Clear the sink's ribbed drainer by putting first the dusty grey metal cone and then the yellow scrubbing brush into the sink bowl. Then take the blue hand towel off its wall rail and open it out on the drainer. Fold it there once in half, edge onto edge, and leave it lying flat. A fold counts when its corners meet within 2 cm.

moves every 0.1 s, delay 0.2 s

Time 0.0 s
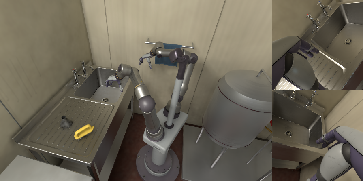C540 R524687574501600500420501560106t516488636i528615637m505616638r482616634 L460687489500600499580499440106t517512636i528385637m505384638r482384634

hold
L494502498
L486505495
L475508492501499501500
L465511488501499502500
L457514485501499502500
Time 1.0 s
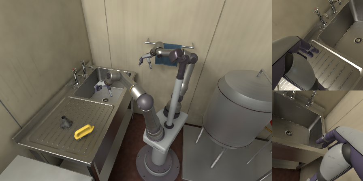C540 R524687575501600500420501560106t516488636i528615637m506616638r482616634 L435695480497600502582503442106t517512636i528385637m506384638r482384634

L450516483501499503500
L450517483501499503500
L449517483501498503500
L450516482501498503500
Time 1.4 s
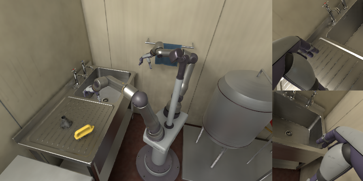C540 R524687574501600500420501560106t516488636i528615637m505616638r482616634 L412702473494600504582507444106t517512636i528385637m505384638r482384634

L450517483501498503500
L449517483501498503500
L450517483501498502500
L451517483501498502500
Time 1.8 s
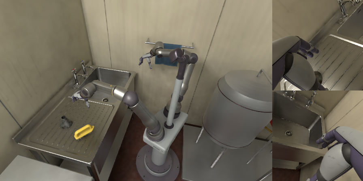C540 R524687574501600500420501560106t516488636i528615637m506616638r482616634 L388710465490599506584512446106t517512636i528385637m506384638r482384634

L450517483501498503500
L452516483501498503500
L456515485501499502500
L464512488501499502500
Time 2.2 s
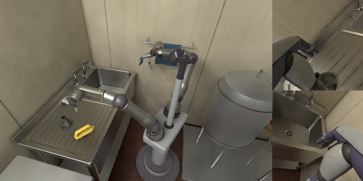C540 R524687574501600500420500560106t516488636i528615637m505616638r482616634 L369717458488599508584515448106t517512636i528385637m505384638r482384634

L472508491501499502500
L483504494
hold
hold
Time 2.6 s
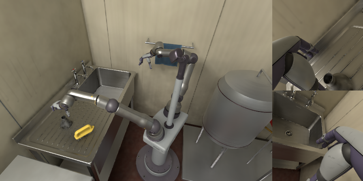C540 R524687574501600500420501560106t516488636i528615637m505616638r482616634 L356721454486599509584517449106t517512636i528385637m505384638r482384634

hold
L500501500
L499507501
L499515501499500498500
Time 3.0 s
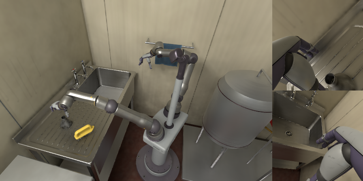C540 R524687574501600500420501560106t516488636i528615637m506616638r482616634 L356721454485599509584517449106t517512636i528385637m506384638r482384634

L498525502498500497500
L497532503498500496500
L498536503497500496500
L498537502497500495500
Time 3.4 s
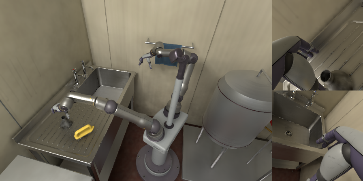C540 R524687574501600500420501560106t516488636i528615637m505616638r482616634 L356731455490599507585512449106t517512636i528385637m505384638r482384634

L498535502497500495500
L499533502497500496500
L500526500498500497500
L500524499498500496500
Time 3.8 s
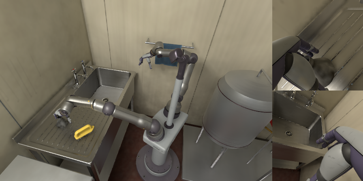C540 R524687575501600500420501560106t516488636i528615637m506616638r482616634 L355746456496600502586505449106t517512636i528385637m505382637r482383634

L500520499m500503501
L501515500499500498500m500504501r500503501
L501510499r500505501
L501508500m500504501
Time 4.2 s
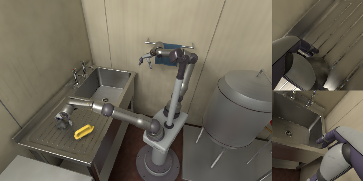C540 R524687574501600500420501560106t516488636i528615637m505616638r482616634 L355754456499600501586501448106t517512636i528385637m505382638r482381633

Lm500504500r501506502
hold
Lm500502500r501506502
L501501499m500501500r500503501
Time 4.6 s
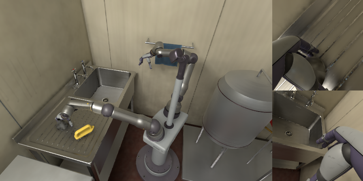C540 R524687574501600500420501560106t516488636i528615637m505616638r482616634 L355755456499600500586501448106t517512636i528385637m506386638r482384634

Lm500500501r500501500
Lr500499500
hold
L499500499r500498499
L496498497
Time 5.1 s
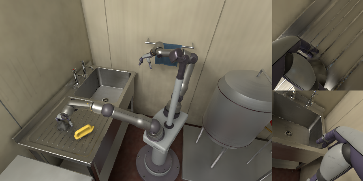C540 R524687574501600500420501560106t516488636i528615637m505616638r482616634 L355755456499600501586501448106t517512636i528385637m506385638r483386635

L494497493m500499500
L492498489r500499500
L492501489m500499499
L494506492
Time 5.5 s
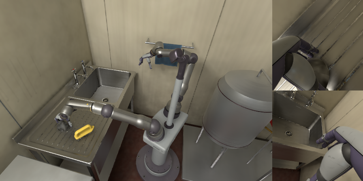C540 R524687574501600500420501560106t516488636i528615637m505616638r482616634 L353754453500600500586500448106t517512636i528385637m506385638r482385634

L497506496
hold
hold
L500503499m500500501
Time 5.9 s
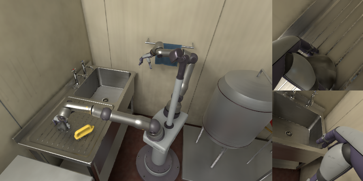C540 R524687574501600500420501560106t516488636i528615637m505616638r482616634 L351755451499600501586501448106t517513636i528385637m506384637r482384634

L500502499499499499500t499497501i500503501m500504501r500503500
Lt499491502i499508501m500510501r501509500
L501502500t499488501i499512500m500513500r501512500
Lt500489501i499511500m500512500r501512500
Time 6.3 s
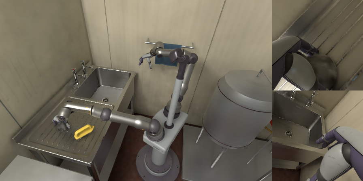C540 R524687574501600500420501560106t516488636i528615637m505616638r482616634 L351755450499600500586501449106t517512636i528386638m505384638r482385634

Lt500489500i499510500m500512500r501512500
Lt500493500i500501500m500501500r500505500
Lt501488502i500505501m500503501
Lt501476502i499511501m500506500r500502500
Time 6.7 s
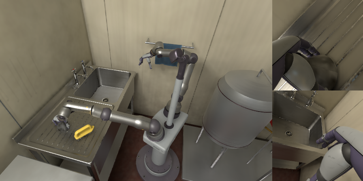C540 R524687574501600500420501560106t516488636i528615637m505616638r482616634 L351755450499600500586500449091t516504636i527398638m505394637r484400634

Lt501468501i499517501m500509500r500504500
Lm500510500
Lt501468500i499518500m500511500r500505500
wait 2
L501500501
L503495501
L507487501
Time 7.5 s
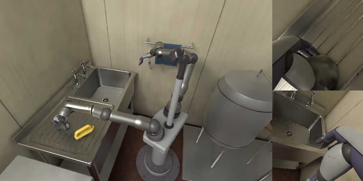C540 R524687574501600500420501560106t516488636i528615637m506616638r482616634 L351755450500600500586500449089t516502637i527398638m505395638r484400634

L510480501
L512475500
L512475500
L510478500
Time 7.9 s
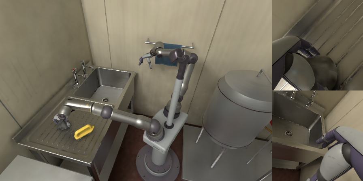C540 R524687574501600500420501560106t516488636i528615637m505616638r482616634 L355748451500600500586500449089t517502637i527399638m505395638r484400634

L508484501
L505491500
hold
hold
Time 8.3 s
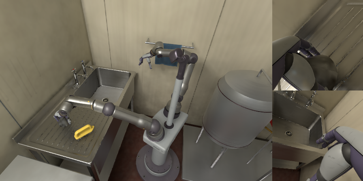C540 R524687574501600500420501560106t516488636i528615637m506616638r482616634 L358741451500600500586500449089t517502637i527399638m506395638r484400634

hold
L504500507500503500500
L510500515500505500500
L515499522500506500500
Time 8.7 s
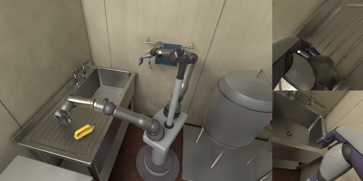C540 R524687574501600500420501560106t516488636i528615637m506616638r482616634 L359741452500600500585500448089t517502637i527399638m506395638r484400634

L518498526500508500500
L523499534500511500500
L527500539500512500500t500469500i499517501
L530499543500513500500
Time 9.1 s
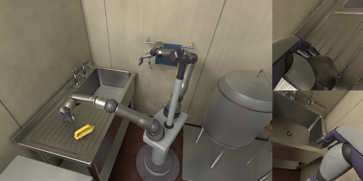C540 R524687574501600500420501560106t516488636i528615637m505616638r482616634 L369741465500600500576500436089t517502637i527399638m505395638r484400634

L531499545500514500500
L532499547501515500500
L531500545501514500500
L531500546500514499500
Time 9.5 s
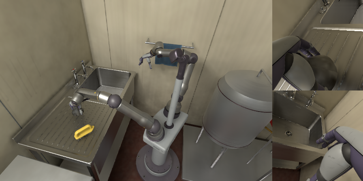C540 R524687574501600500420501560106t516488636i528615637m505616638r482616634 L380741483500600500563500423089t516502637i527398638m505395638r484400634

L531499546500514499500
L531500546500514500500
L532500546500514500500
L532500546500514500500
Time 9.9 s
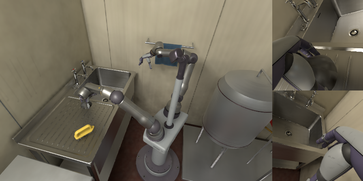C540 R524687574501600500420501560106t516488636i528615637m506616638r482616634 L394741503500600500546500411089t516502637i527398638m506395638r484400634

L531500546500515500500
L531500545501514499500
L532500546501514499500
L531499546500514500500
